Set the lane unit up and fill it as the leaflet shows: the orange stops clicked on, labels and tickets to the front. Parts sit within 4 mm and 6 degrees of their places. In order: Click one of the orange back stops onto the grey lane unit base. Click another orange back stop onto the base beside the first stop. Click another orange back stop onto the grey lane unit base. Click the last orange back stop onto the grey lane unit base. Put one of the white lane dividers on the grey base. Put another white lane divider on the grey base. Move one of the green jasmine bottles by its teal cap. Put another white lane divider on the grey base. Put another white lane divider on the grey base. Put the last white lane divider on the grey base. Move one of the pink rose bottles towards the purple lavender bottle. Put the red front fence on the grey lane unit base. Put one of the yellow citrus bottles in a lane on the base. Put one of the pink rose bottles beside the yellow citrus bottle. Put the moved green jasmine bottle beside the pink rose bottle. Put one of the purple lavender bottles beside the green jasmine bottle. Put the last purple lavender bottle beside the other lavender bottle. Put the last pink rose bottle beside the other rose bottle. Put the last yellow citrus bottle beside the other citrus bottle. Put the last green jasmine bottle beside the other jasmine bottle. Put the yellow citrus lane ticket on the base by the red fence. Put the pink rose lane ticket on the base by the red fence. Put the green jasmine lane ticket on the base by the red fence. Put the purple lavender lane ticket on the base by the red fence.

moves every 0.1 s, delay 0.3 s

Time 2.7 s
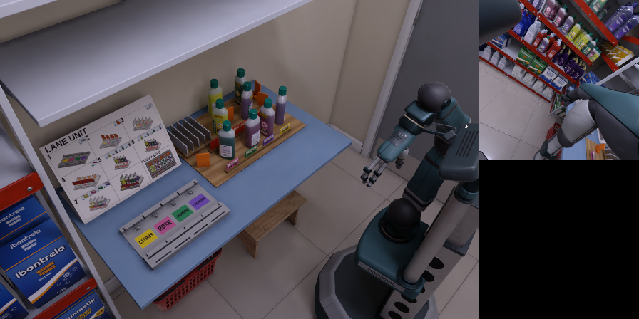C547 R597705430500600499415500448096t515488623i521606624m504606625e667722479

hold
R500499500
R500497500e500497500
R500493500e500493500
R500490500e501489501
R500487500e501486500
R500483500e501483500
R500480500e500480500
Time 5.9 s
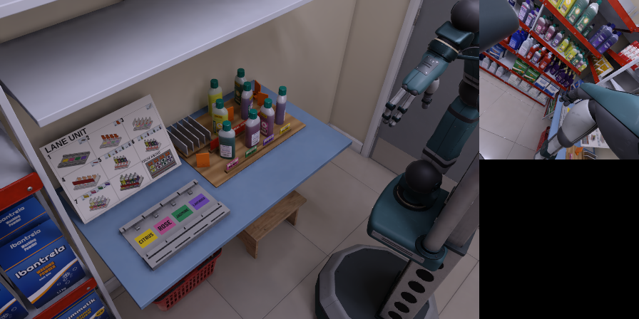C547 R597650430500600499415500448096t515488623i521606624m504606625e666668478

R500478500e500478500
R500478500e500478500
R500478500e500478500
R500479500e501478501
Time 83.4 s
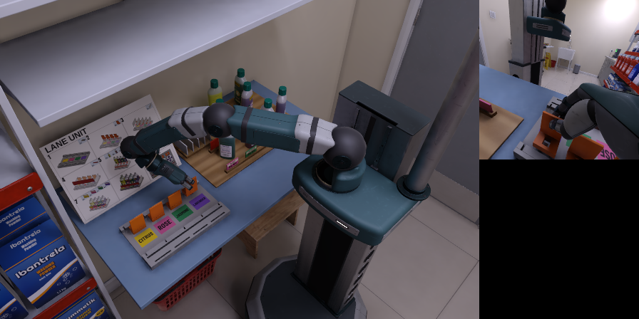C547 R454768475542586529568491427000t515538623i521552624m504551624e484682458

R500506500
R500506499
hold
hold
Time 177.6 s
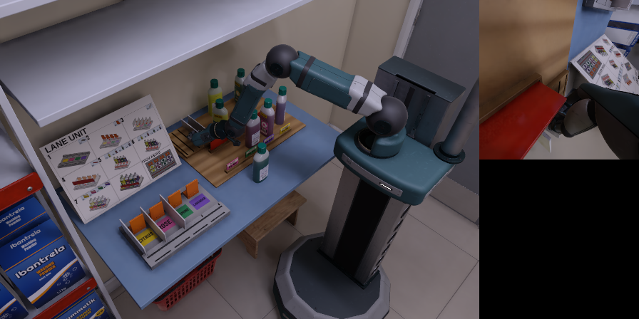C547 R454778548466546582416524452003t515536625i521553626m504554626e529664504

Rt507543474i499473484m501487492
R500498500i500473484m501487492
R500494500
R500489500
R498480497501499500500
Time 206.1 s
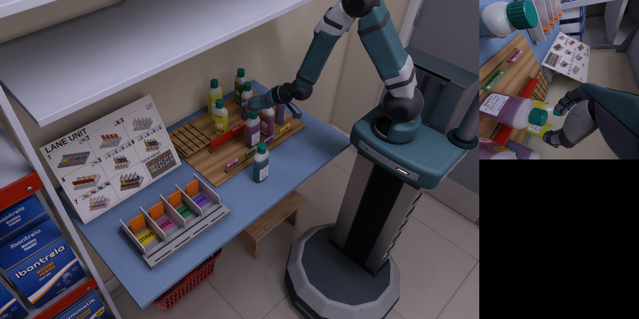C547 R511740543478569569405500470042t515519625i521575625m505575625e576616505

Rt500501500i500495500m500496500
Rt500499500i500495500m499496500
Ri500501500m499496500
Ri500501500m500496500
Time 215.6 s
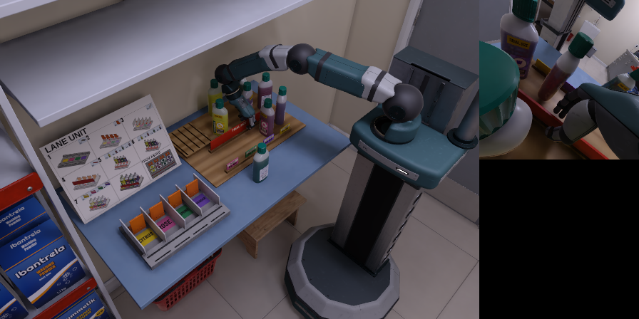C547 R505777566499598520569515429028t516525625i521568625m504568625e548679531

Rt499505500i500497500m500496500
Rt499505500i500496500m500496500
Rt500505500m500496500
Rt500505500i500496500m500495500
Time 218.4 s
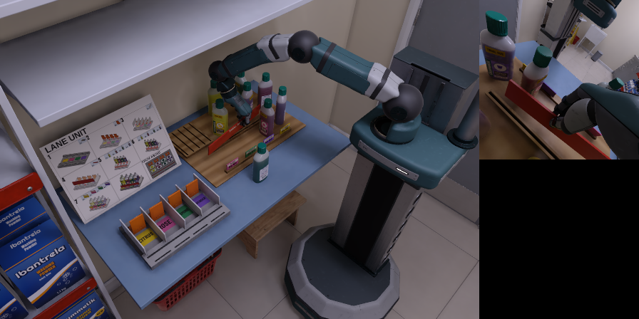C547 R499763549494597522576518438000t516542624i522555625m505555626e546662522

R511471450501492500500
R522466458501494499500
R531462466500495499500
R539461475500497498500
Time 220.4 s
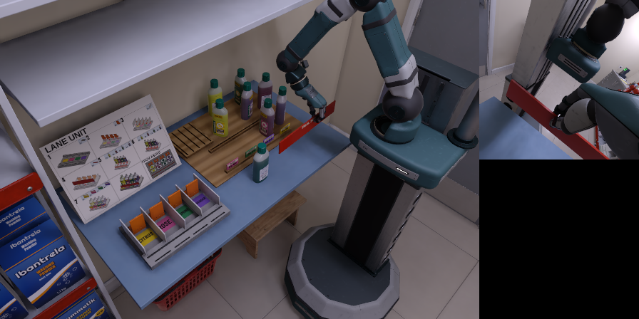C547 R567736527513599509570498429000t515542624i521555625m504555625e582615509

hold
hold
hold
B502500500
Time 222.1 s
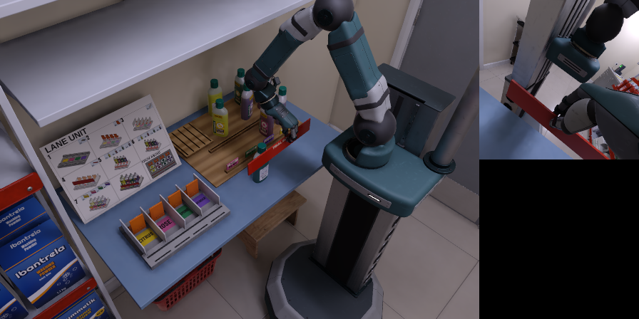C547 R537736498513599509570498429000t515542624i521555625m504555625e554615484

B575500499
B574500500
B572500500
B569500499
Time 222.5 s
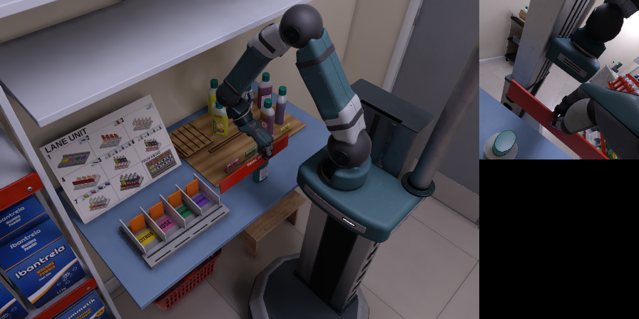C547 R515736478513599509570498428000t516542624i521555625m504555625e532615463

B565500499
B560500499
B555500500
B549500500
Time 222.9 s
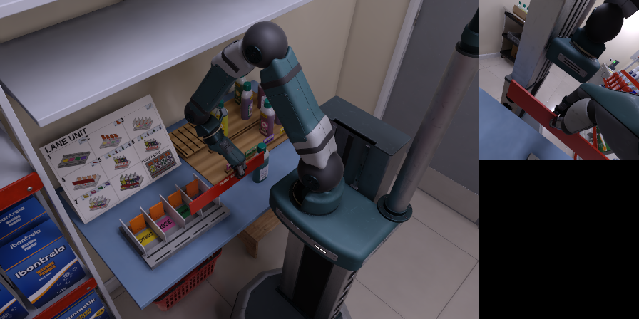C547 R493736457513599510570498428000t516542624i521555625m504555625e511615443

B543500500
B535500499
B527500499
B519500500
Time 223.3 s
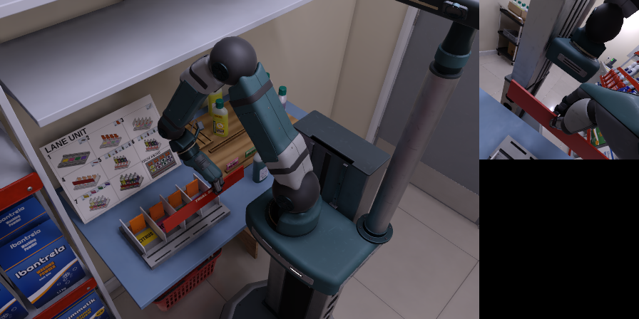C547 R477736442513599510570498428000t516542624i521555625m504555625e494615427

B510500500
hold
hold
R497499504501500502500
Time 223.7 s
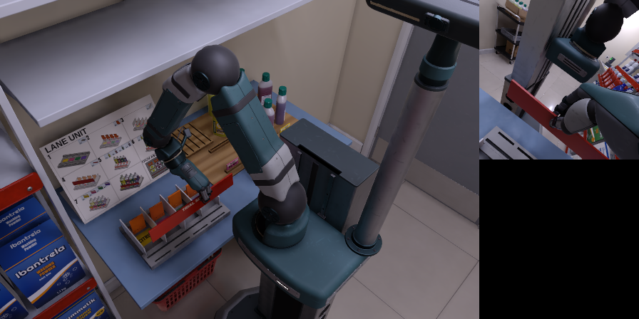C547 R470736435513599510570498428000t516542624i521555625m504555625e485615419

R490502507502500503500
R485517510
R485534511501500501500
R487545510
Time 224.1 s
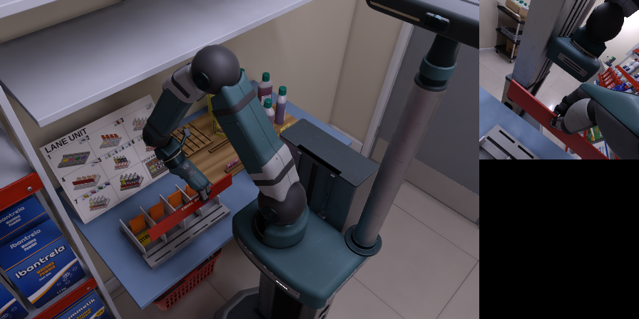C547 R469736436511599510570500428000t516542624i521555625m504555625e484615418

R490549506501501501500
R495548503
R498544501
R499535501
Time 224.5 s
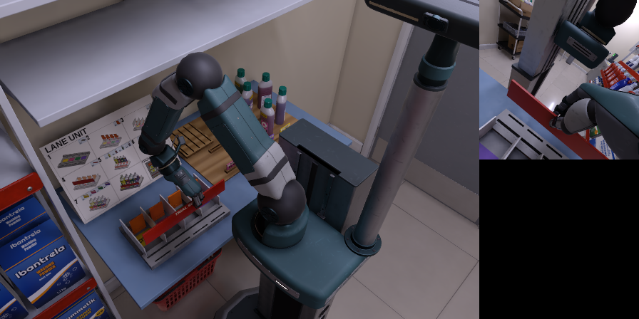C547 R463751440511599511569501428000t516542624i521555625m504555625e476623424

R499524500t507540476m501481488
R500511500
hold
hold
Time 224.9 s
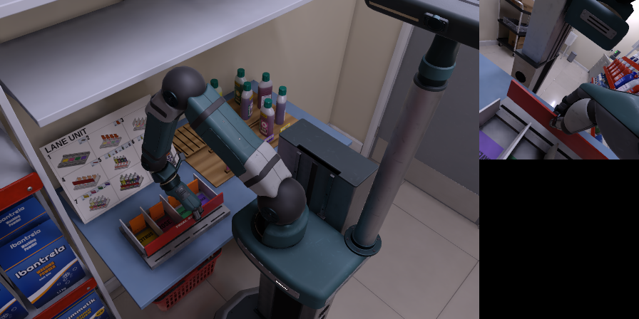C547 R462768441510599512569502428000t516542624i521555625m504555625e466635431

R500499500500500500500
hold
hold
R501500500
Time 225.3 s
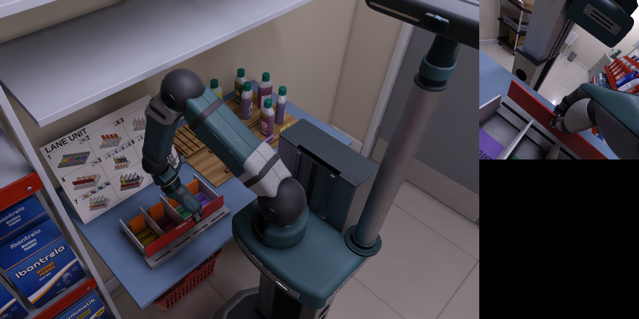C547 R462769441510599512569502428000t516541624i521555625m504554625e465637432

hold
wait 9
R497505507497499499500
R495509512493498498500
R496509511
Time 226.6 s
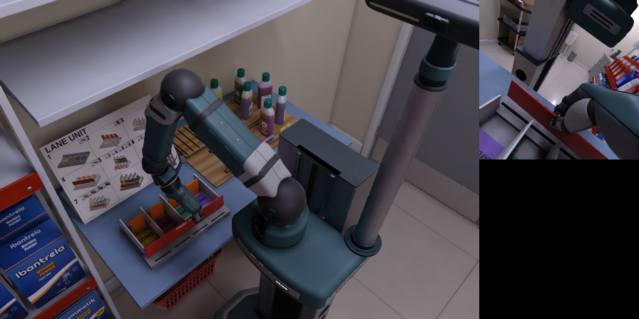C547 R462769441510599512569502428000t516541624i521555625m504554625e465637432

R499506505
R501504500500500500500
R500503499t506540476m501480487
hold
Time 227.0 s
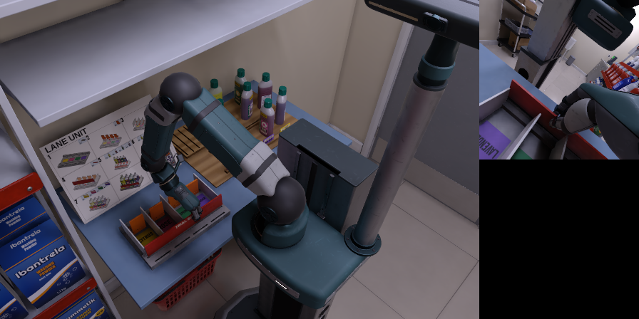C547 R460772444512599506570496429000t516541624i521555625m504554625e463642435

R500501500
hold
hold
hold
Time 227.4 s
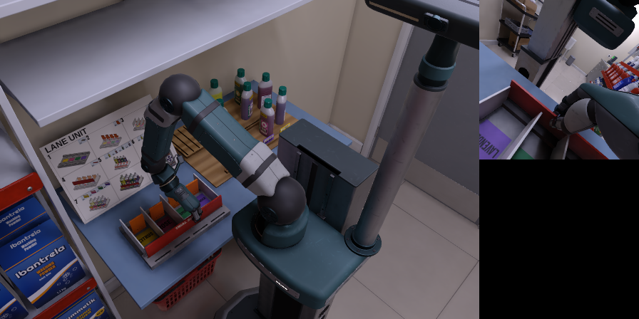C547 R460774444512599506570496429000t516541624i521555625m505554625e462643436

R498499499
R498498498501500500500
R498499498
R500501499
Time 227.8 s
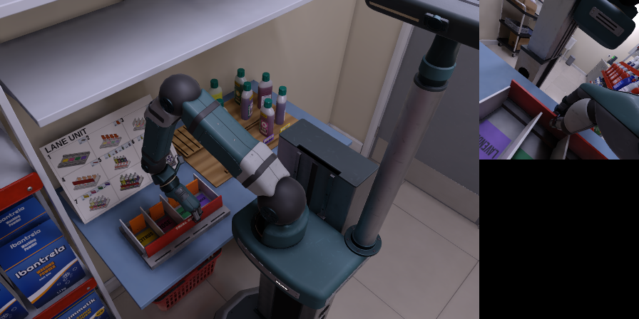C547 R460774444512599506570496429000t516541624i521555625m505554625e462644436

R501503499
R501505500
R501506500
R501506500
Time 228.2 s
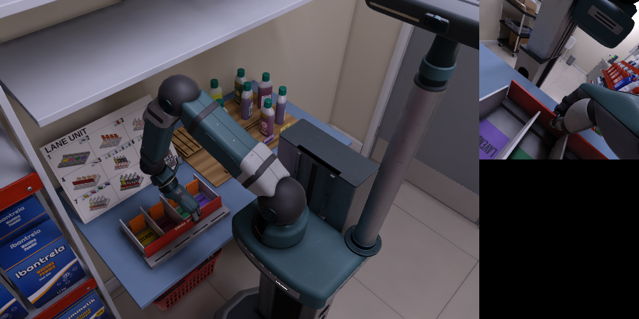C547 R460774443512599508570497429000t516541624i521555625m505554625e462643435

R501504500
R501503500500501500500
R501502501
hold
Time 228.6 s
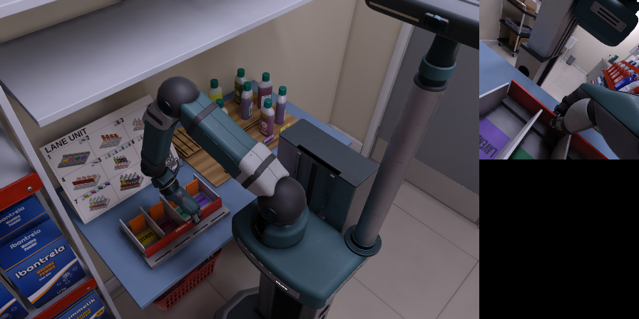C547 R460776443512599507570497429000t516541624i521555625m505554625e461645435

R500500500
hold
hold
hold
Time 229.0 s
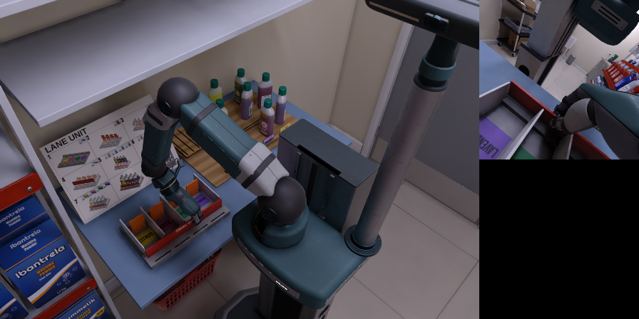C547 R460777443512599508570497429000t516541624i521555625m505554625e461646436

R501500500500500500500t502522491i499485493m500489494
Rt501500500i500499500m500499500
R500500500t500498500i500502500m500502500
Rt500497499i499504500m500504500
Rt500490499i500510500m500510500
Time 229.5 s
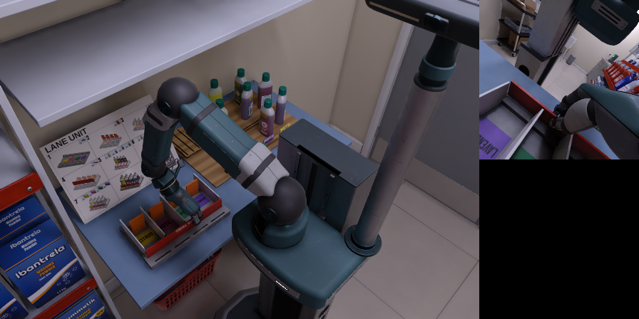C547 R460777443512599508570497429000t516541625i522555625m504554625e461646436

Rt499489499i499511500m500510500
Rt499492500i499506500m500505500
Rt500498500i499500500
hold
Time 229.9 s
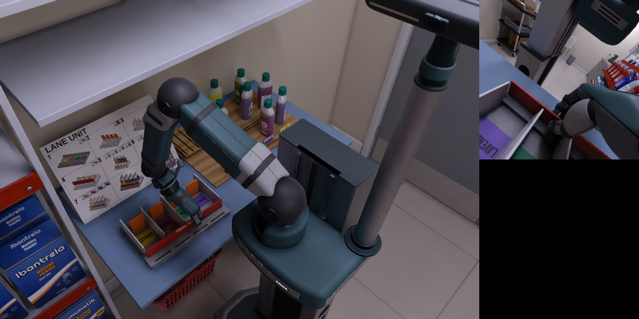C547 R460777443513599508570497429012t516534624i522562625m504561625e461646436

hold
hold
hold
R500493501
R500480501502502501500
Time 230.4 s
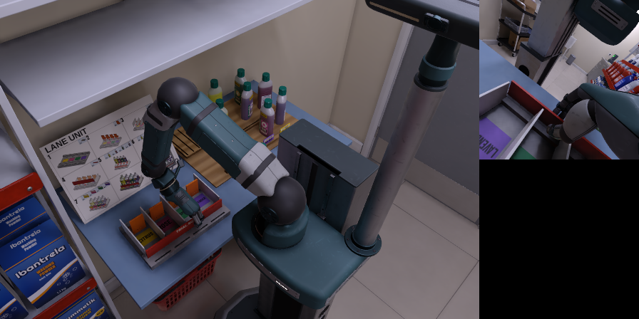C547 R460777443513599508570497429019t515530624i521564625m504564625e461646436

R500470508509509503500
R500468518520521507500
R499471528527531510500
R498475534528536512500
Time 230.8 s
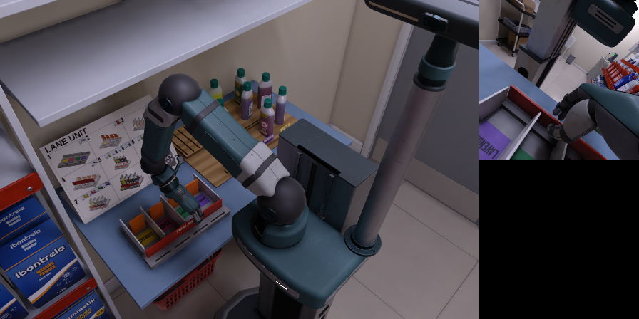C547 R460772444512599510568499427019t515530624i521564625m504564625e462643435

R497479539526538514500
R496482543524539515500
R496485545523539517500
R496487547521539518500
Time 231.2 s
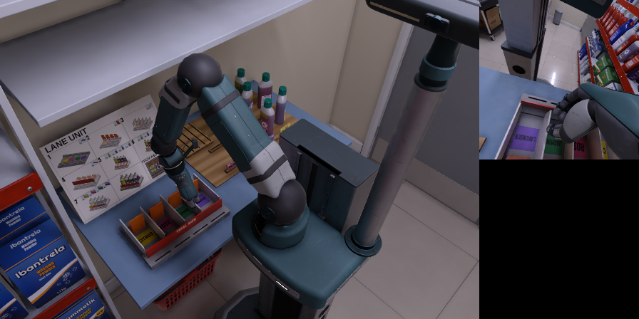C547 R460760457509591540529537411019t515530624i521564625m504564625e475628432

R496487547520539520500
R497487548519539522500
R498488546517536523500
R499489542515531522500
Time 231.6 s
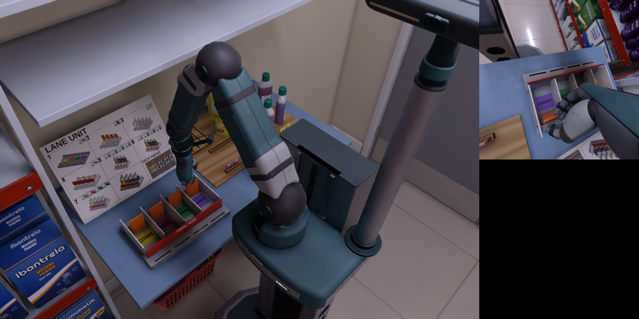C547 R458754477518578560469562428019t515530624i521564625m504564625e485621432

R500492530510522517500
R500496515505510508500
R500499504502502502500
hold
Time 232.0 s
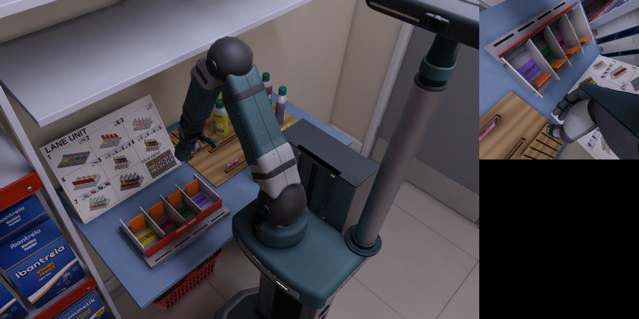C547 R458748495526570566424557469019t515530624i521564625m504564625e491619434

hold
B497500500
B486500500
B470500499
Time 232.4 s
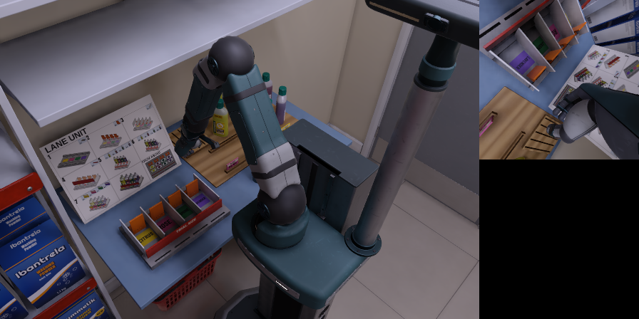C547 R458748497526570567420554475019t515530624i521564625m504564625e492619434

B454500499
B445500499
B442500499
B446500499
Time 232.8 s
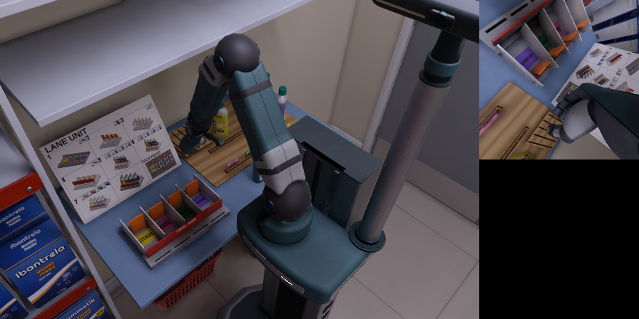C547 R464748502527569567420555475019t515530624i521564625m504564625e496619438

B454500499
B468500499
B484500500
hold
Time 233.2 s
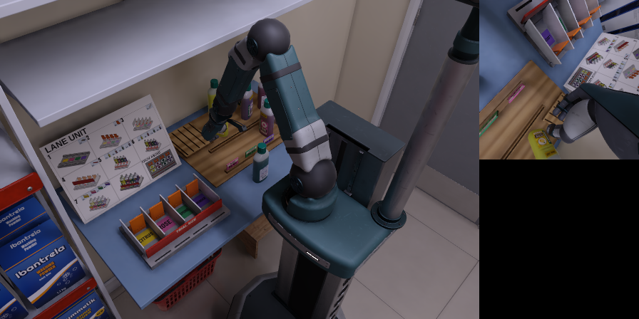C547 R481748519526570567420555475019t515530624i521564625m504564625e513619454

hold
hold
hold
hold
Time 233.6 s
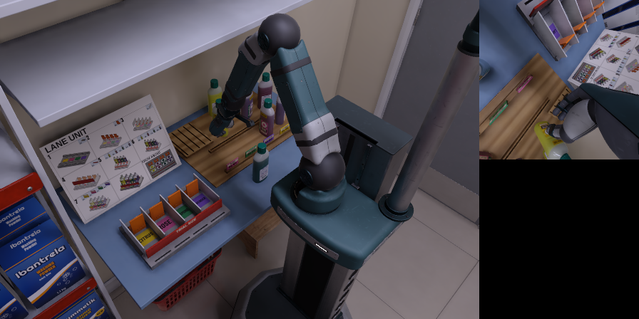C547 R485748523527570567420555475019t515530624i521564625m504564625e519619460

hold
R499491506502505504500t500496500i500504500m500504500
R499481515504510509500t500486500i500514500m500514500
R496474529507516514500
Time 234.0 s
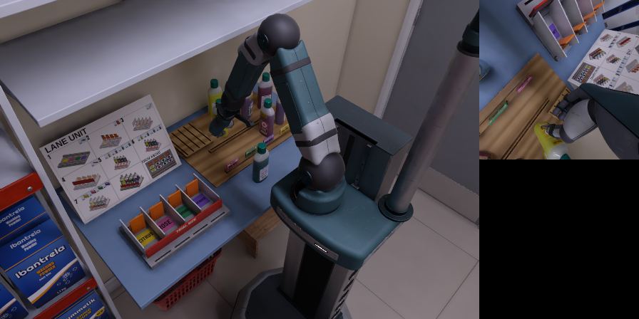C547 R485748523527570567420555475019t515530624i521564625m504564625e519619460

R492473540508520519500
R488476548508521521500
R486481552508519521500
R487491551509517521500
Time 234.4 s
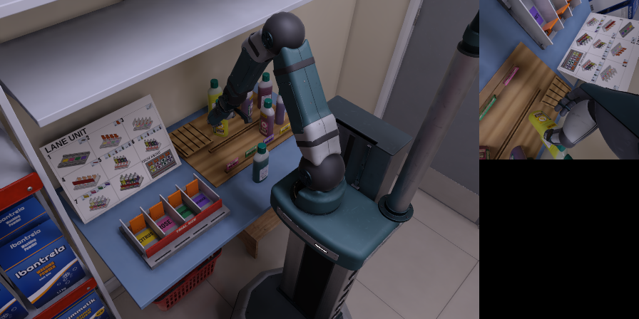C547 R484740531528569567410543492043t515518624i521576625m504576625e522617458

R490501547508515521500
R494509533506511516500
R496511520504506510500
R498508508503503505500
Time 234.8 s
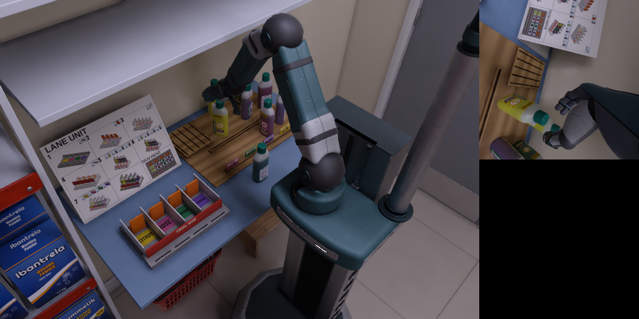C547 R479734552525570567403514521047t515516624i521578625m504578625e522621464

hold
hold
hold
hold
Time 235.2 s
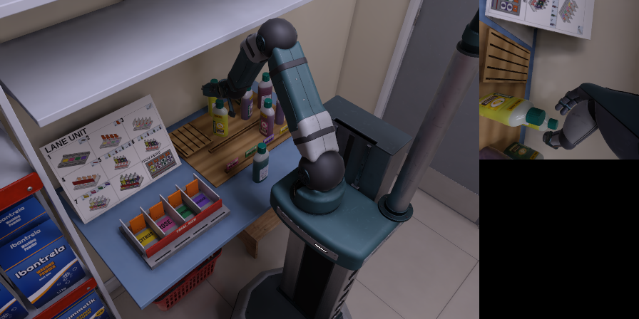C547 R477737559522569569405500530047t515516624i521578625m504578625e520627471

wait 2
R500509500t500506500i500495500m500496500
R500519500
R500524500m500496500
R500522500t500504500i500496500m500496500
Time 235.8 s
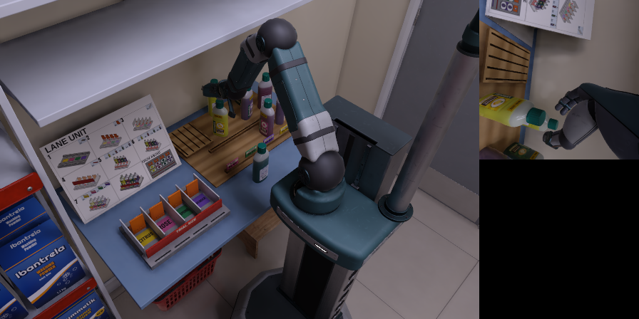C547 R477737559521569569405499530047t515516624i521578625m504578625e519627471

R500513499i500496500m500496500
R500504499500500500500t500503500i500496500m500496500
Rt500503500i500496500m500496500
R500500500t500503500i500496500m500496500
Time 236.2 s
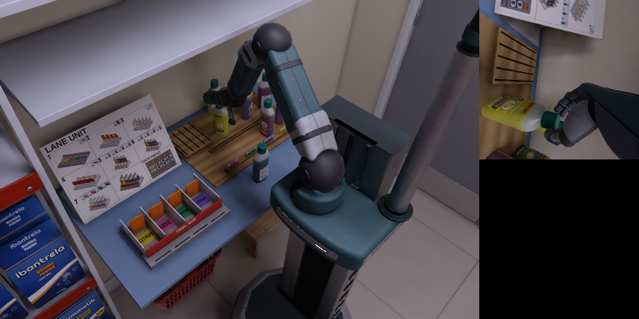C547 R477747559522569569405500530035t516522624i521572625m504572625e517632475

Rt500499500i500496500m500496500
Ri500501500m500496500
Rt500501500i501500500m500501500
Rt500508499i500496499m500500499
Rt501514497i500491498m500497499
